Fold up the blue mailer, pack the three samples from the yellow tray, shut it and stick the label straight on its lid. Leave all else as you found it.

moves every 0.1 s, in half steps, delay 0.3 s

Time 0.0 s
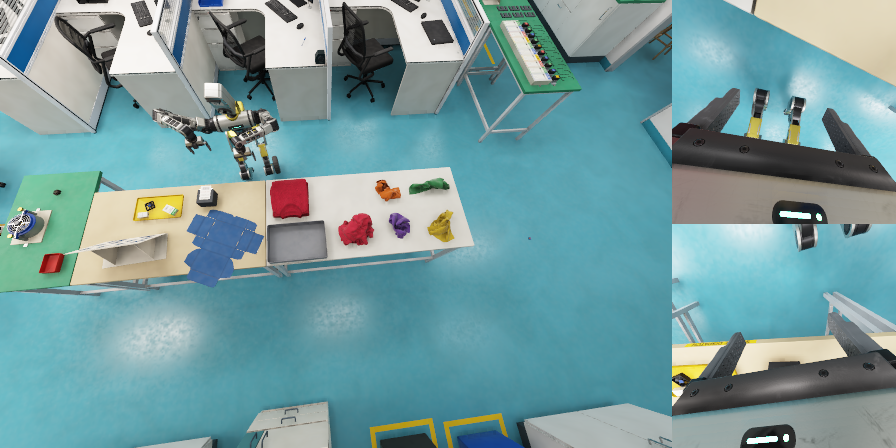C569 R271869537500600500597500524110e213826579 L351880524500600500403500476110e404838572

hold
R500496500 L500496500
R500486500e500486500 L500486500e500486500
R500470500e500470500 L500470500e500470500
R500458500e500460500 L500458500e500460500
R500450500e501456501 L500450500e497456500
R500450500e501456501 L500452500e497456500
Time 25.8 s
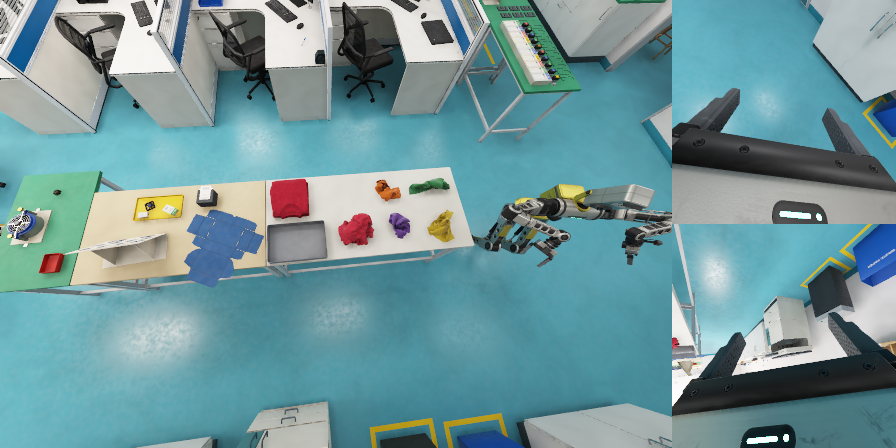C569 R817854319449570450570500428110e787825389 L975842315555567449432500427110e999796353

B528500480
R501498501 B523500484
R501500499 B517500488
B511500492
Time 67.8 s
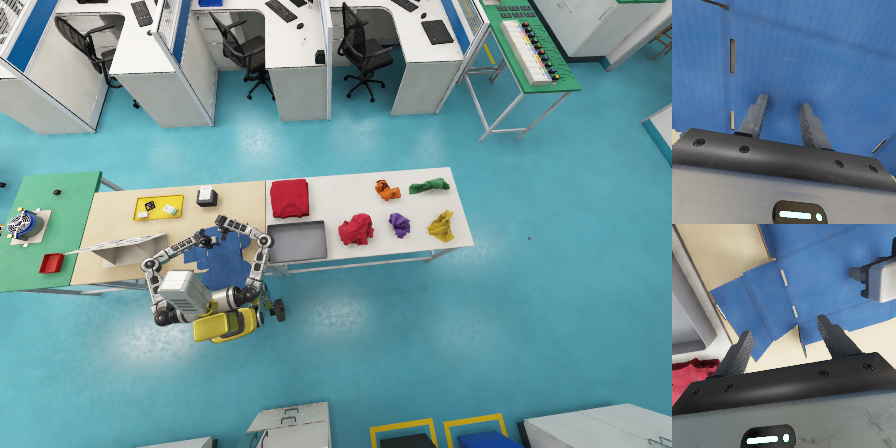C569 R344879382495600497400495493084e411828352 L299917370500600501597500525042e252838321

R473510498493536507500 L449464522500500497500
R475508497494536508500 L426464536503500494500
R476510495494536508500 L410482543502500493500
R476514498493536507500 L403494547500500494500
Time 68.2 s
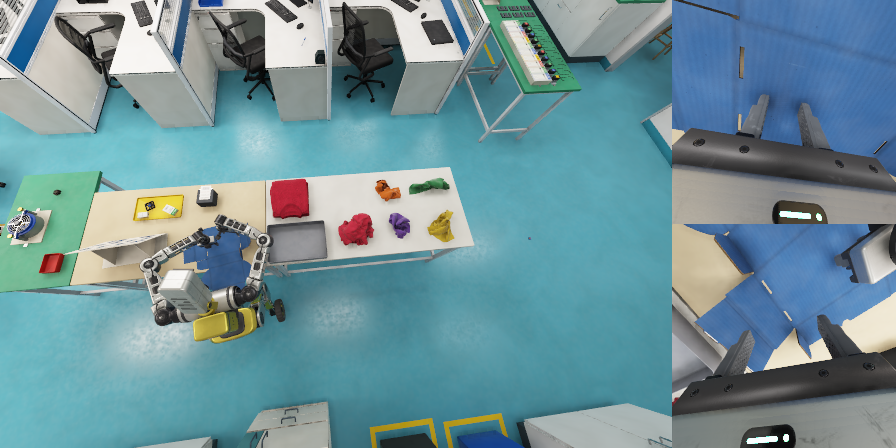C569 R339881381490599495402491517084e410830353 L295915371500600500597500525040e250838320

R475518497493534507500e496502501 L403496547501500496500
R476522495491534508500 L405494545503500494500
R477528497490534507500 L419502537
R479538498489534506500 L456522521501500499500
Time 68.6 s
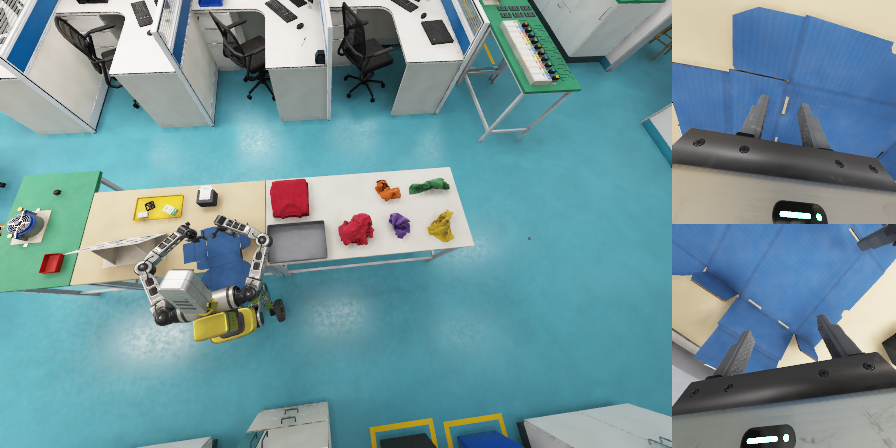C569 R333883381483598494411487544084e408831354 L275911381505600501597495525040e244838316

R480542497487534507500 L491530506
R480542494487534507500 L503518500
R479542495487534507500
R479542495487534507500
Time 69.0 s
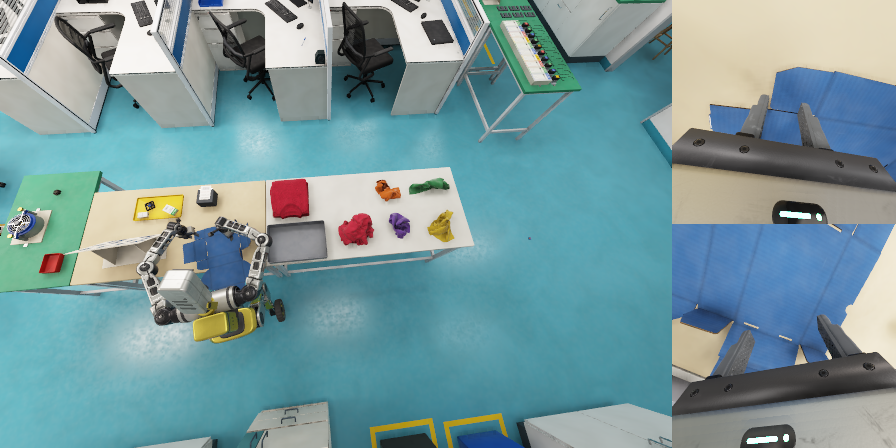C569 R328890380476597492427487567084e407834354 L261913387508600502596492525040e244843316

R480542497487534507500
R480542497487534507500
R479542495486534505500
R479542495486534505500
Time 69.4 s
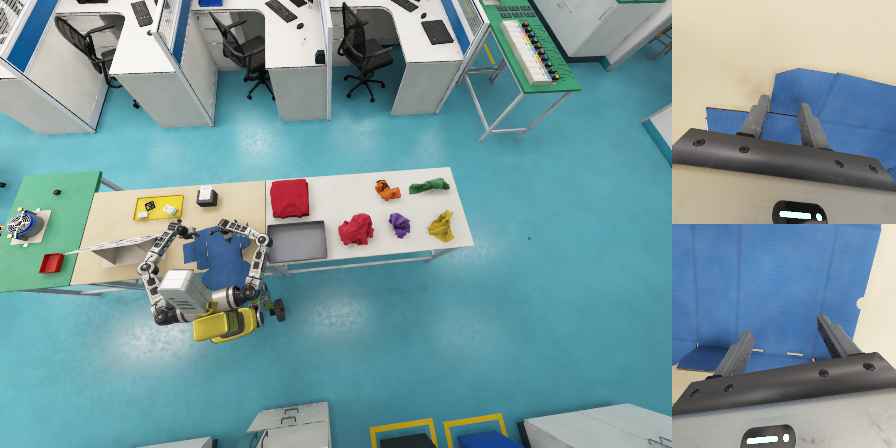C569 R323899379468594490447492585084e406839355 L262915387507600502596492525040e244844317

R482544498490528504500
R492550500496514504500
R497544500499504501500
R500524500
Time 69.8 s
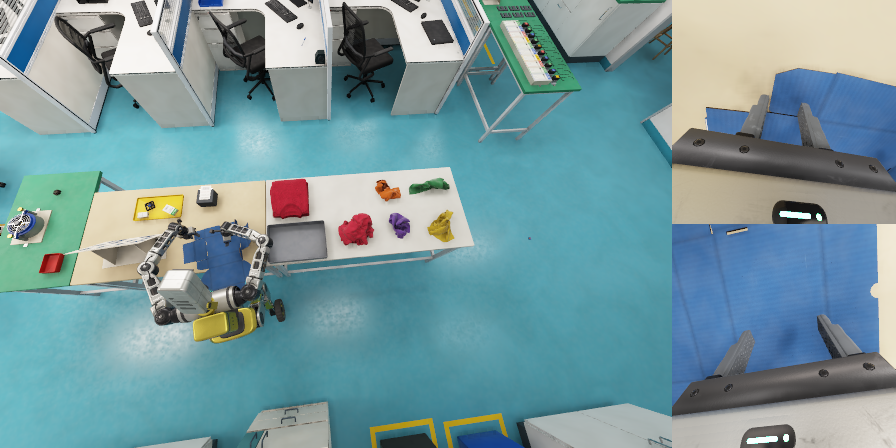C569 R319909378462592489471500596084e405845355 L262915387507600502596492525040e244844317

hold
hold
hold
hold
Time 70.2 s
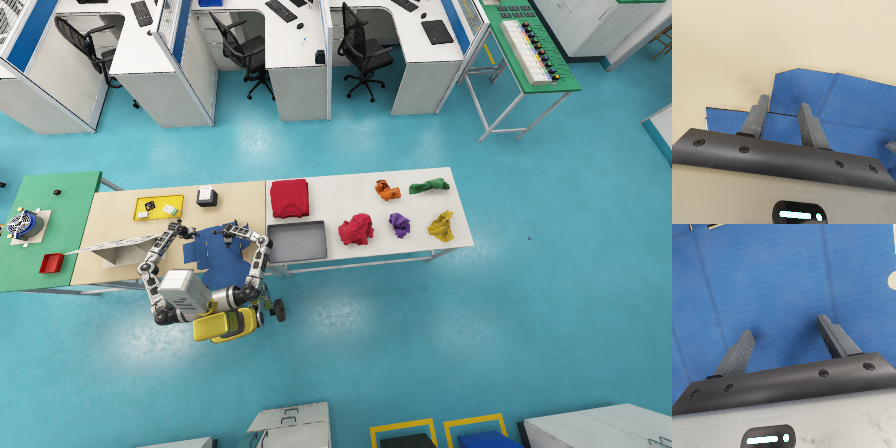C569 R318916378461591489475501597084e404850355 L262915387507600502596492525040e244844317

R501498499
R501496499
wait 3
R500510500 L499508501
R500520500e497502500 L497514500
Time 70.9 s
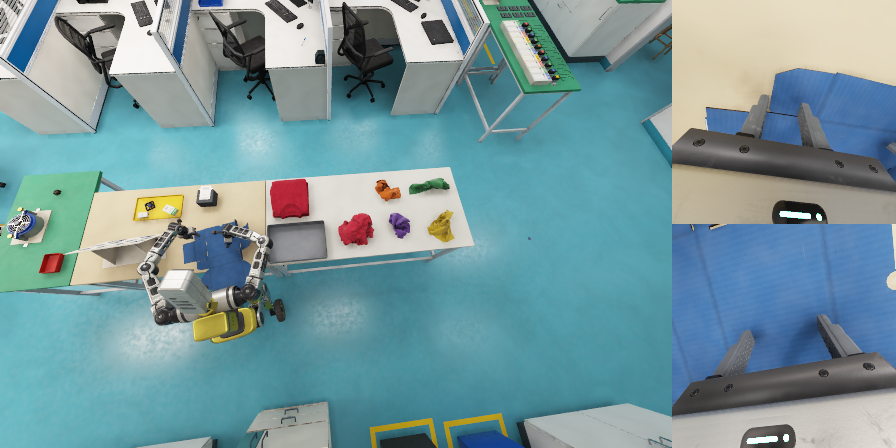C569 R318915378461591489475500597084e404849355 L262915387507600502596492525040e244844317

R500526500 L497516500
R501528499 L496514499
R503530500 L497512500
hold
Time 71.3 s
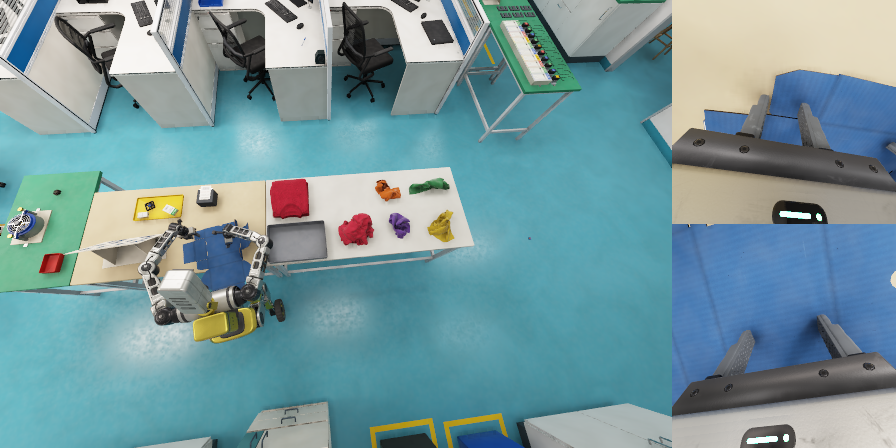C569 R318917378460591489475500597084e404850355 L261916387507600502596492525040e244845317

hold
L508504506
L514504509
L517504509
L511502506
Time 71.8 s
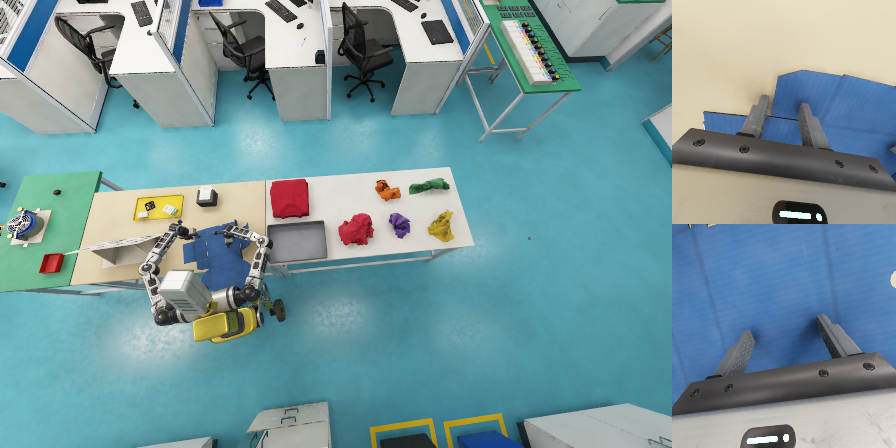C569 R318917378459591489475500597084e404850355 L261917386507600502596492525039e244846317

L511494506501502496500
L511482506503502492500
L513474507503500489500
L514472506503500489500
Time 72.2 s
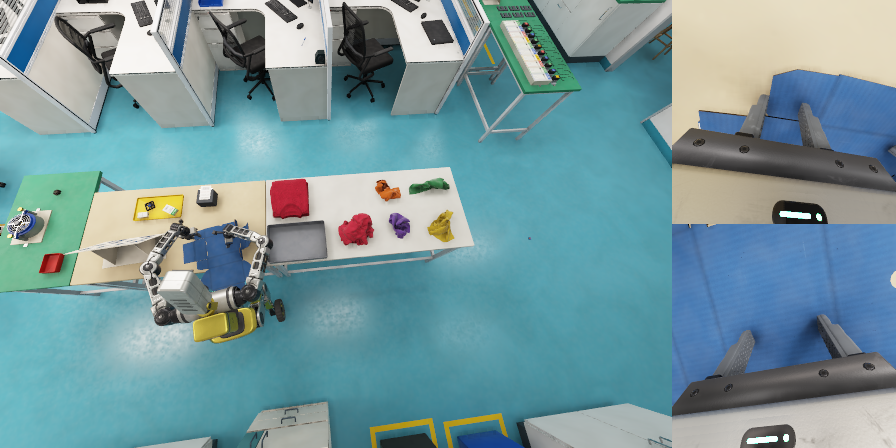C569 R318917378460591489475500597084e404850355 L262918387506600502596494526041e246846318

L520470506502502487500
L525468509502502487500
L531470509503500486500
L535474510504500485500
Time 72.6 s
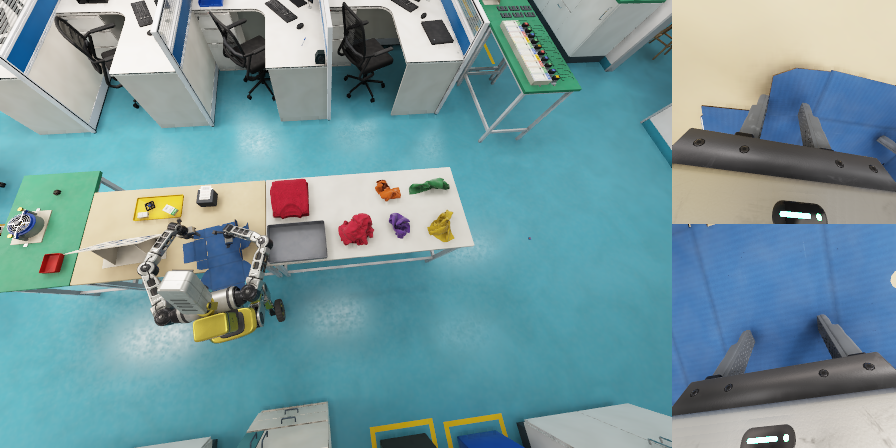C569 R318917378460591489475500597084e404850355 L263913387511599504596488525041e244844316

L541480510503502483500
L546486513503502483500
L554494515503502480500
L556504515505502479500
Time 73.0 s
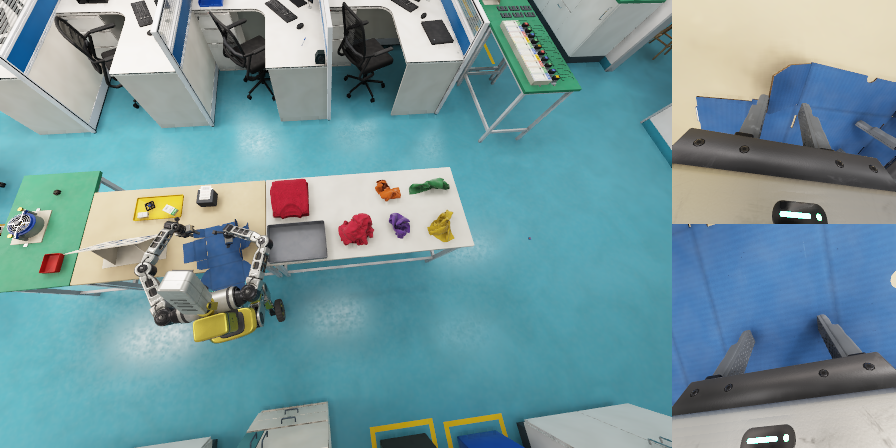C569 R318917378460591489475500597084e404850355 L267904388520598506595480525041e243841316

L558516516505502479500
L558528516503502477500e508522506
L552540516503500477500
R501530499 L542552512503500480500
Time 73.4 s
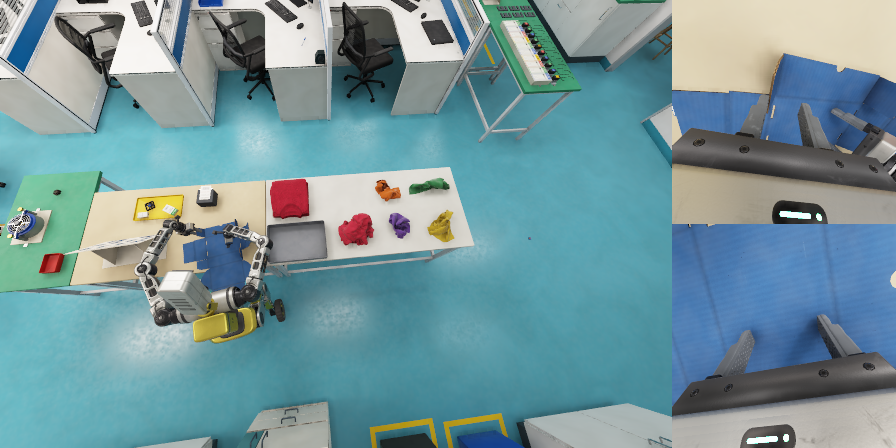C569 R318917378460591490475500597084e404850355 L275899390529595509592470524040e243841316

L531560509504500482500
L537532515507500479500
L527538510506500477500
L520542509506500480500
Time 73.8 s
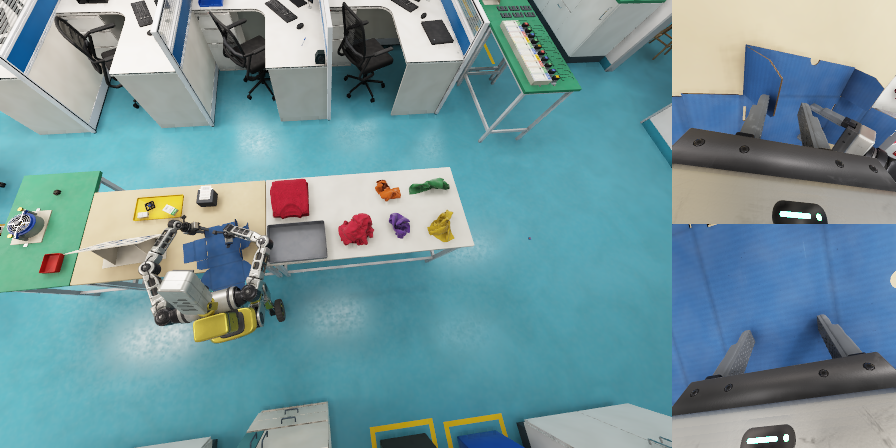C569 R318917378459591489475500597084e404850355 L287904393545589511586454523040e246847318

L510530504503500489500
L503508503
L492482500497500508500
L480460497494500520500
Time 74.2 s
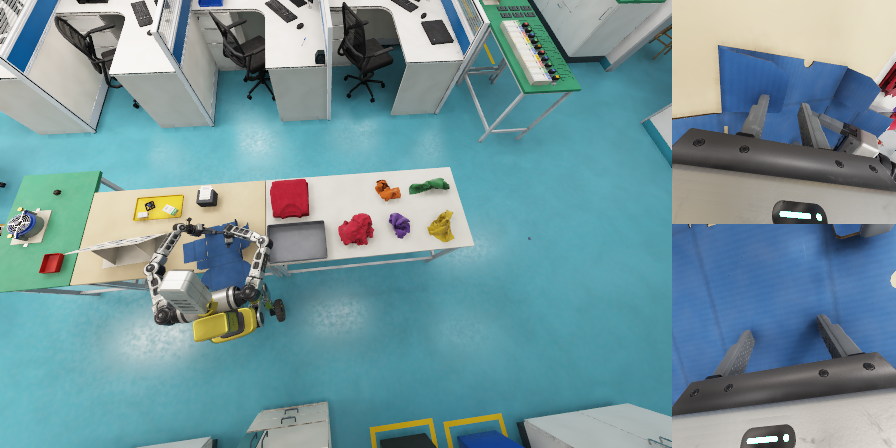C569 R318917378460591489475500597084e404850355 L292911395556581515579442520040e247854317

L459456492493500527500
L448470489491500528500
L455490499494500528500
L470508510498498530500
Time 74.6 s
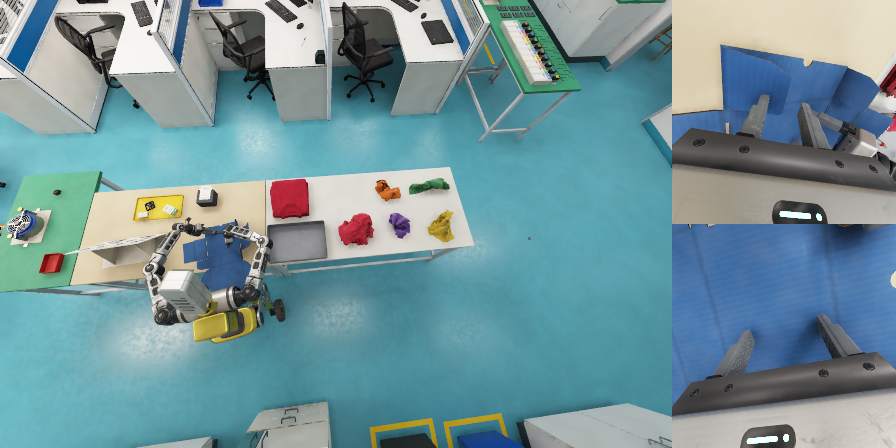C569 R318917378460591489475500597084e404850355 L289906394549586513583449521040e245848317

L477516514500498528500
L477516514500498528500
L476516515500498528500
L479516515498500530500
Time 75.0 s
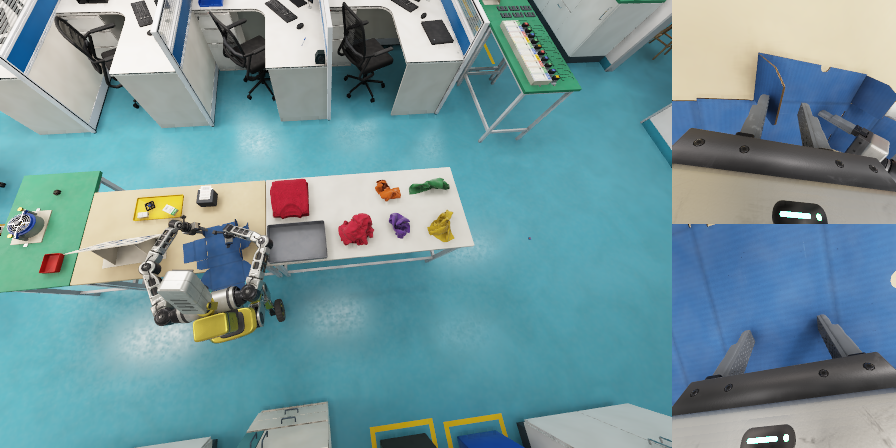C569 R318917378460591489475500597084e404850355 L281903393531594511591467523040e247843318

L479516515498500530500
L480514514500498525500
L486510508498498516500
hold
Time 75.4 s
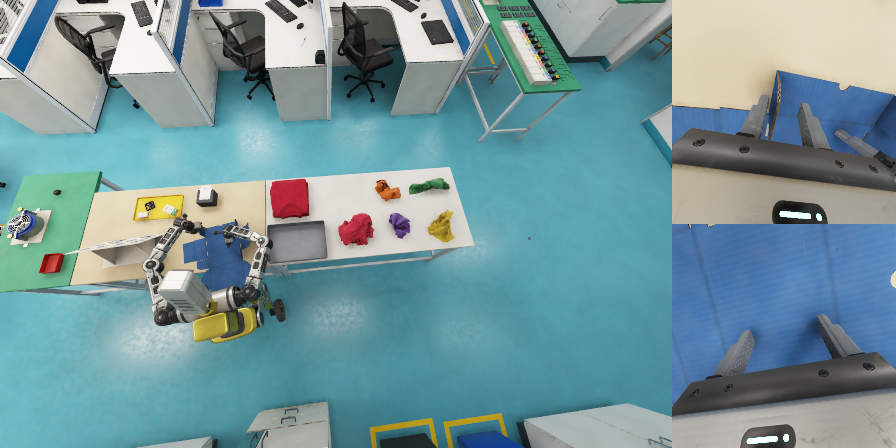C569 R318917378460591489475500597084e404850355 L276906396510599511596488524040e253841322

hold
hold
hold
L500504503
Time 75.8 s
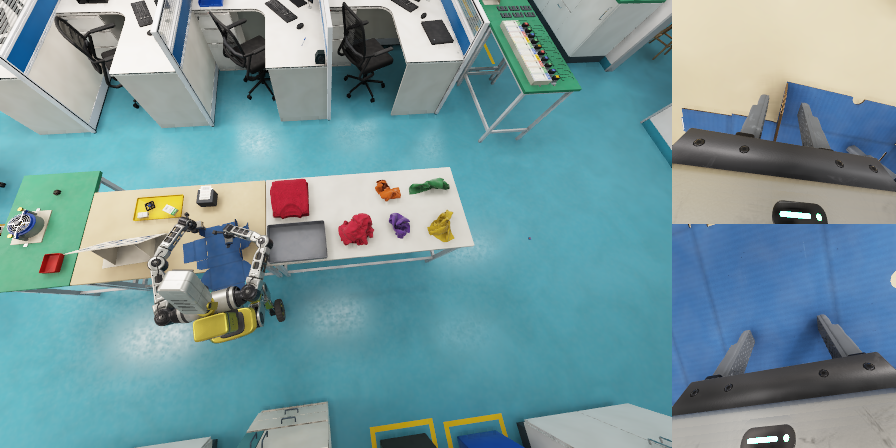C569 R318917378460591489475500597084e404850355 L274908398497599510597500525040e258841324

L499506504
hold
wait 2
L501502504500500500471
L500502506
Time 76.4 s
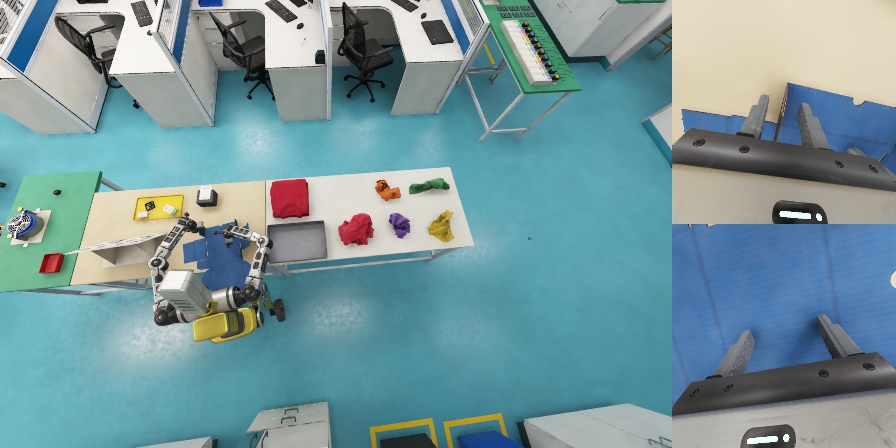C569 R318917378460591489475500597084e404850355 L273908398497599510597500525040e258842324

L500504506500502500500
hold
hold
hold
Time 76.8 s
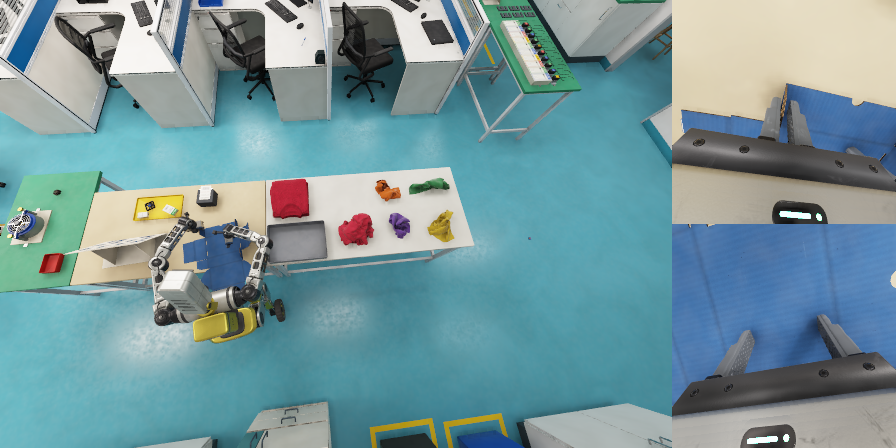C569 R318917378460591489475500597084e404850355 L274908398497599510597500525011e259842324

hold
hold
L499502501500500500497
hold
L497502503500500500497
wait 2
